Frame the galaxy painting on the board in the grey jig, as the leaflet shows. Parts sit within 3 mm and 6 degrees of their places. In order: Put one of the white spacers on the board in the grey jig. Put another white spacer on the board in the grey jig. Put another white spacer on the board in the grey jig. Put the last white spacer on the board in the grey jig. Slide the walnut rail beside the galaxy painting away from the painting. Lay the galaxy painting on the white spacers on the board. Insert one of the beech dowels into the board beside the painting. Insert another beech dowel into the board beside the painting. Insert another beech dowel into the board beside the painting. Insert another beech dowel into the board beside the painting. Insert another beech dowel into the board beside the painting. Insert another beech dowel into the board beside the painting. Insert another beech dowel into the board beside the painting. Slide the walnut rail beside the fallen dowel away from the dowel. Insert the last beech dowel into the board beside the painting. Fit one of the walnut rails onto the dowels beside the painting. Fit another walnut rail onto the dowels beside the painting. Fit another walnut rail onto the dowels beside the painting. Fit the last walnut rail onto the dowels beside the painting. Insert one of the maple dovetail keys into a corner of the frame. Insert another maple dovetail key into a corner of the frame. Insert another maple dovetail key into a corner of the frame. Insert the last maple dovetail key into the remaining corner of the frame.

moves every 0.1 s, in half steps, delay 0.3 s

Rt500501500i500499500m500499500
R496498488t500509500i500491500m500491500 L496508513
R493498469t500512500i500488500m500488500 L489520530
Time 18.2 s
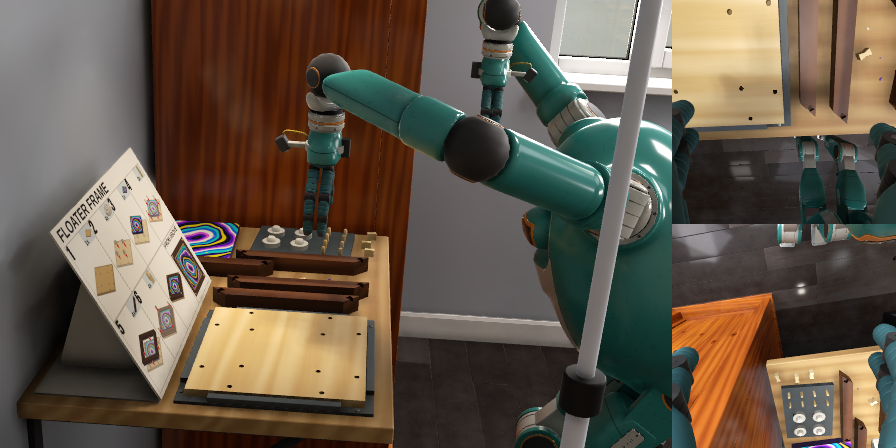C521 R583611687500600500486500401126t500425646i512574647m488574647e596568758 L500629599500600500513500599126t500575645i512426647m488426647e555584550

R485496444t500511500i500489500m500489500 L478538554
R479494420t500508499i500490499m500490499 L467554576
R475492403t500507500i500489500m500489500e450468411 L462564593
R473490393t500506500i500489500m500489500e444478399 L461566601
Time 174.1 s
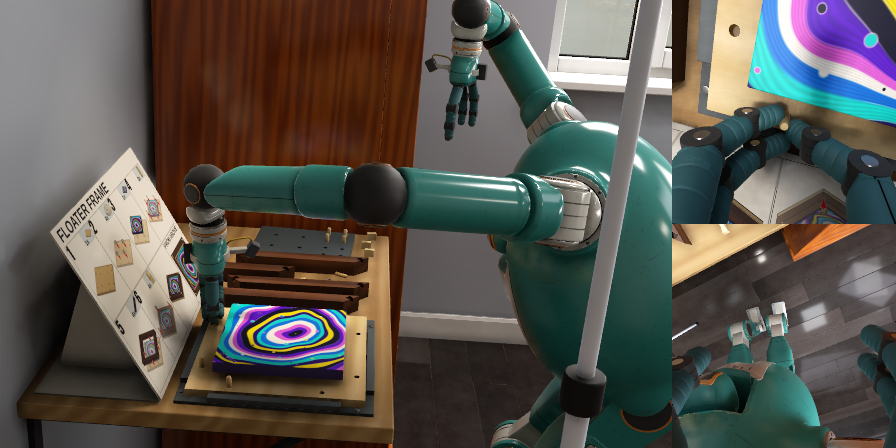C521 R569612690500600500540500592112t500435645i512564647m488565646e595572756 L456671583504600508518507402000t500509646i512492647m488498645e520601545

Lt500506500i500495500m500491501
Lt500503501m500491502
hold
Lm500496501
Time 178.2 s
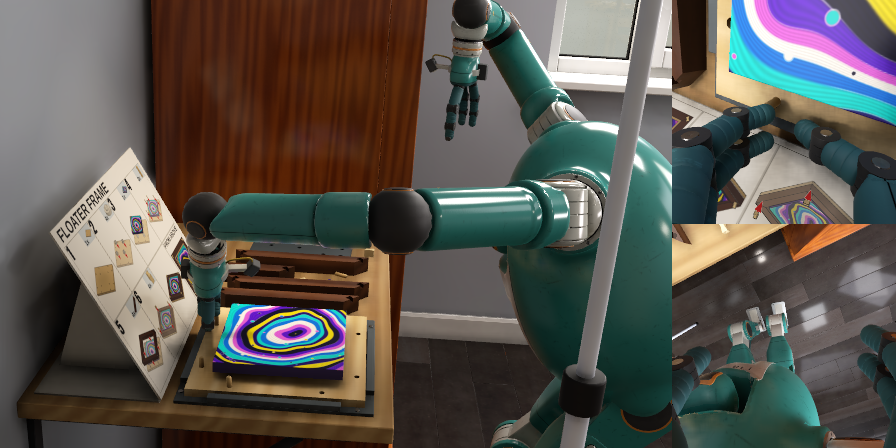C521 R569612690500600500540500592112t500435645i512564647m488565646e595572756 L455670578495592539512539409014t500516646i512485647m488485647e527605531

L512466526496518501500i500498499e496478513
L525466555494538501500
L535476580494556501500
L538486591492568501500
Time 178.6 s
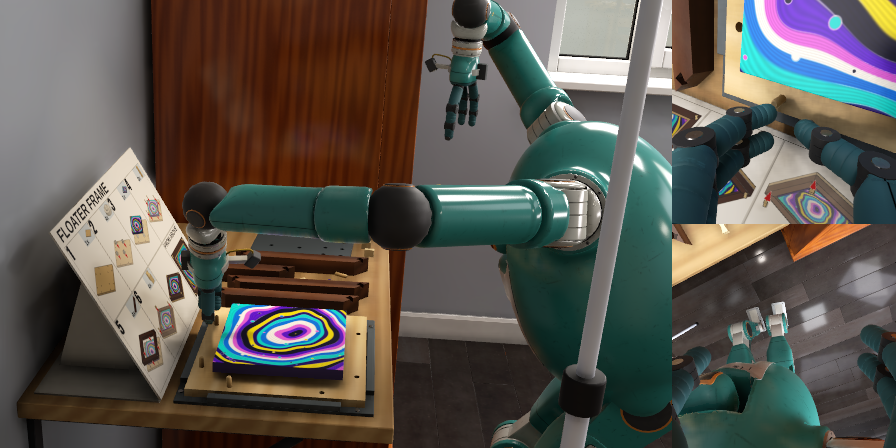C521 R569612690500600500540500592112t500435645i512564647m488565646e595572756 L456666579496593537509537408013t500516646i512486648m488485647e527604531

L540496591492574501500
L538498585492576503500
L535500580494576503500
L532500576495576505500
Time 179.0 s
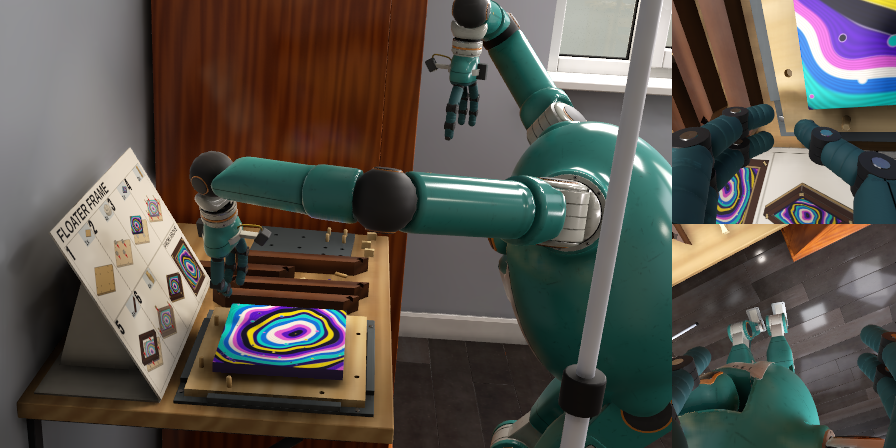C521 R569612690500600500540500592112t500435645i512564647m488565646e595573756 L463661596510595531469532411014t500516646i512485647m488485647e522601539

L531502572495574507500
L533500570495574507500
L533500568497576507500e488494565
L531500568497576507500e494490564
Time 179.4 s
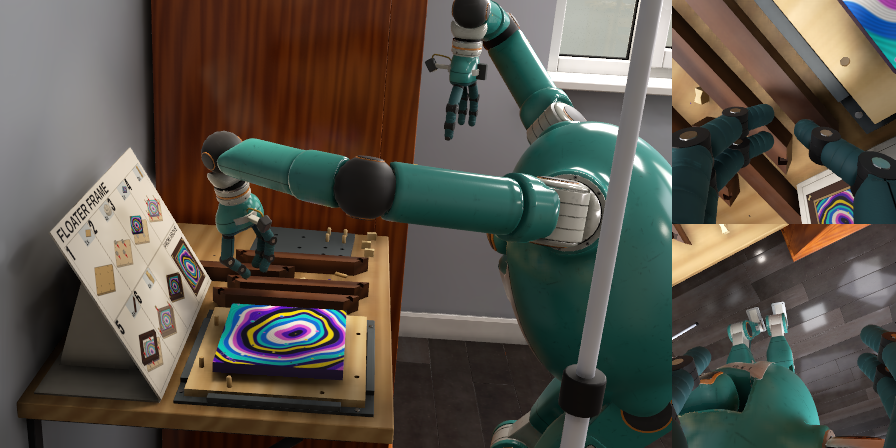C521 R569612690500600500540500592112t500435645i512564647m488565646e595573756 L470661611520596519429528436014t500516646i512485647m488485647e516602554

L531502566499576508500
L531500566501574508500
L532502564501574508500
L533500566501574508500
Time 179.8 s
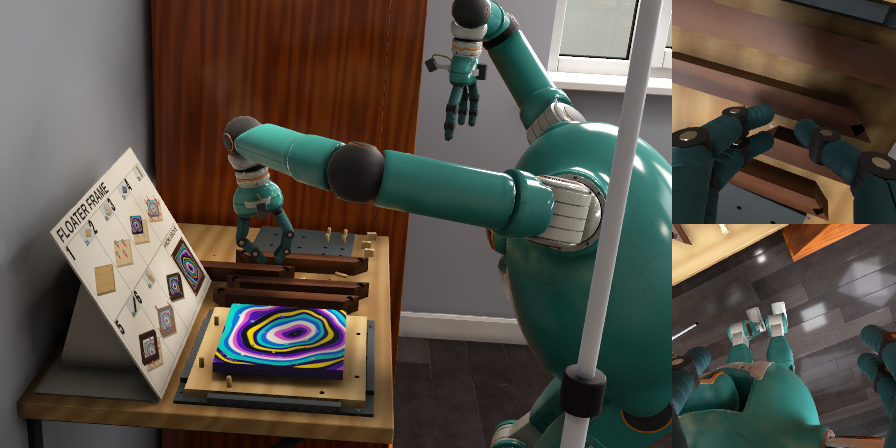C521 R569612690500600500540500592112t500435645i512564647m488565646e595573756 L477661627521598502403521491014t500516646i512485647m488485647e513601568

L533500566503576508500
L533500566505576507500
L533502568505574505500
L533500570507574505500
